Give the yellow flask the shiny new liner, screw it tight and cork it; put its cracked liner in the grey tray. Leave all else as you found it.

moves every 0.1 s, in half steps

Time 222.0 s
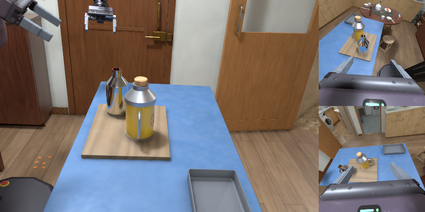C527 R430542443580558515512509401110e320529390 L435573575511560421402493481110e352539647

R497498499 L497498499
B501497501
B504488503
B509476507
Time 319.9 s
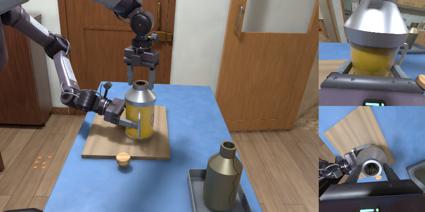C527 R485597483500600500595500469068e435505427 L488629483596521483483500401102e389588558

R498498496500394500500e500506504
R498498496500394500500e500504504
R497500499500396500500e500506504
R497500499500402500500
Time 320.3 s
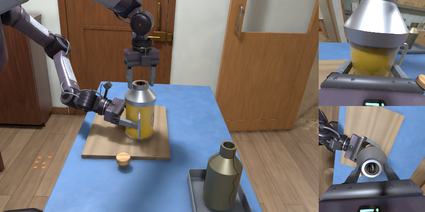C527 R485597483500600500588500548068e435504427 L488629483596521483483500401102e389588558

R496500497500412500500
R496498497500436500500
R498498496500472500500
hold
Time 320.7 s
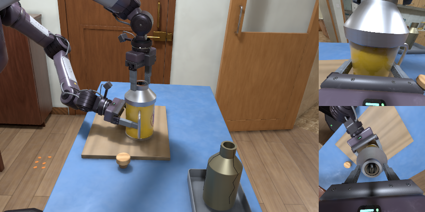C527 R485597483500600500556500583068e433502429 L488629483596521483483500401102e389588558

hold
hold
R496498497502500499460
R496498497500500500460
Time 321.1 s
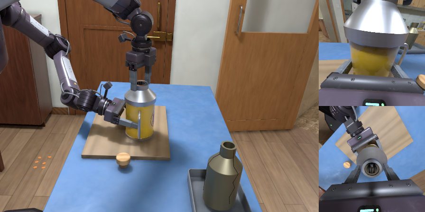C527 R485597483500600500556500583068e433502428 L488629483596521483483500401102e389588558

R496498497500500500460
hold
R499498498500500500460
R498498496500500500490
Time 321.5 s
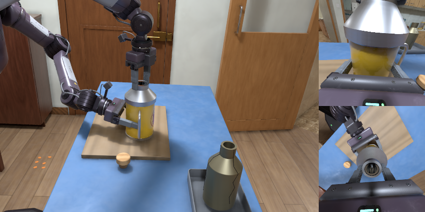C527 R485597483500600500556500583054e433502429 L488629483596521483483500401102e389588558

R498498496500520500490
R498498496500556500490
R498498496500584500500
R496498497500596500500
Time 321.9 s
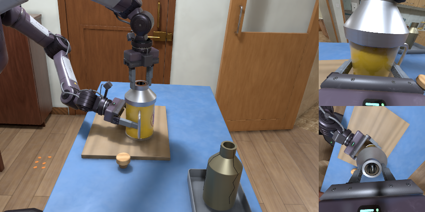C527 R485597483500600500588500548054e435504427 L488629483596521483483500402102e389588558

R496498497500600500500
R495498496500602500500
R495498496500604500500
R496498497500604500500
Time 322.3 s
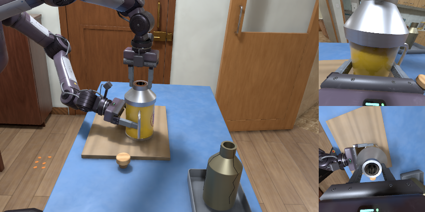C527 R485597483500600500596500471054e438510425 L487629483596521483482500402102e389588558

R496498497500602500500e504514503
R496498497500602500500e500506504
R495498498500602500500e500504504
R495498498500602500500e501506506
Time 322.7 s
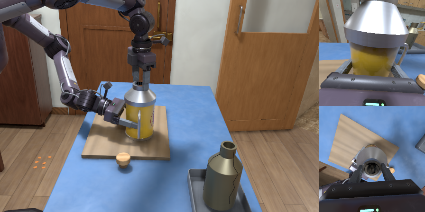C527 R484597483500600500547500412054e439511425 L487629483596521483483500402102e389588558

R495498498500592500500e499504507
R495498498500576500500e498500508
R496498500500562500500
R496498500500558500500e501508506
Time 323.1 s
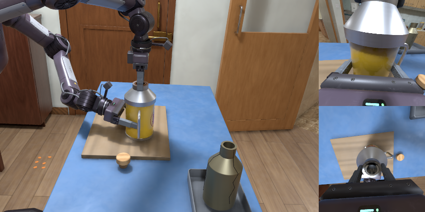C527 R484597483500600500494500400054e439511425 L487629483596520482482500402102e389588558

R496498500500558500500e498500508
R497500499500558500500
R497500499502560499500e502508504
R497500499502562499500e500502504
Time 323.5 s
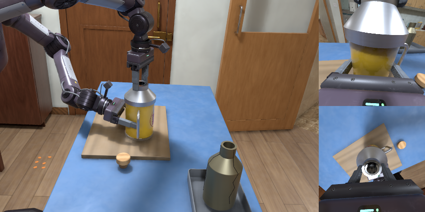C527 R484597483500600500454500411056e439511425 L487629483596521480480500402102e389587559

R499498498500562500500
R497498499500560500500e499504507
R497498499500544500500
R497498499500524500500
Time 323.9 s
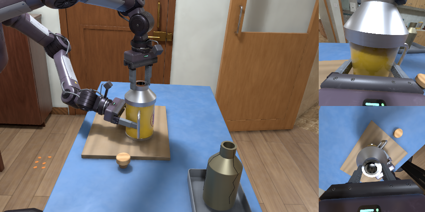C527 R484597484500600500427500432055e438511425 L488629483596521481480500402102e389587559

hold
R498498496
hold
R498498496500504500515
hold
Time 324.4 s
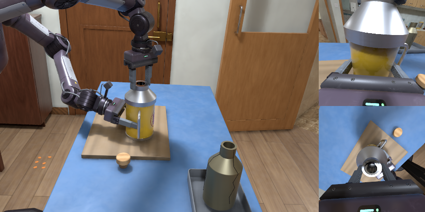C527 R484597483500600500426500433055e439511425 L488629483596521481481500402102e389587559

hold
hold
hold
hold
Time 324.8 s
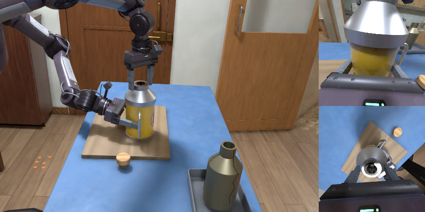C527 R484597483500600500425500434070e439511425 L488629483596521483483500401102e389588558

R495492498
R496476497
R493462488500494496500
R485454472498486492500e489460467
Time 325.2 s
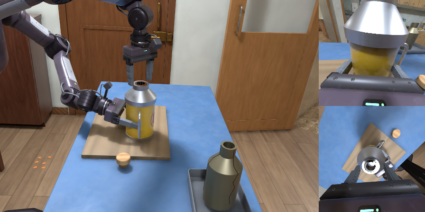C527 R484592482502600499427501431070e438509424 L488629483596521483483500401102e389588558

R477464453496478488500e489456449
R473480442496472484500
R473498437496470484500
R473510437496470484500
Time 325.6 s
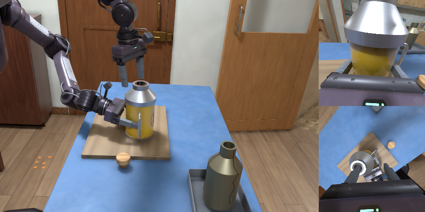C527 R478589469514599498444506418070e436500409 L488629483596521483483500401102e389588558

R474520439495470482500
R475526441495468482500
R476530442494468485500
R478534446494470485500
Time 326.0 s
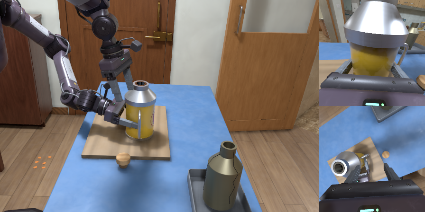C527 R473595457527596499467509406070e433499393 L488629483596521483483500401102e389588558

R479538448495470482500
R481540451495470482500
R483544455496470484500e499534446
R486550457496468484500e504556439
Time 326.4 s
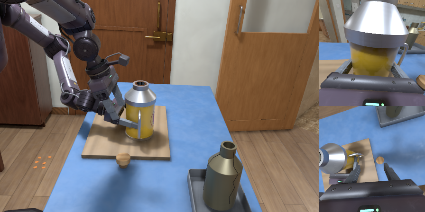C527 R470605446539592504491508401070e432503381 L488629483596521483483500401102e389588558

R489554463495468482500e505570436
R494556467495470482500e499576439
R497558472495470482500e491580441
R501560481496470484500e485584442
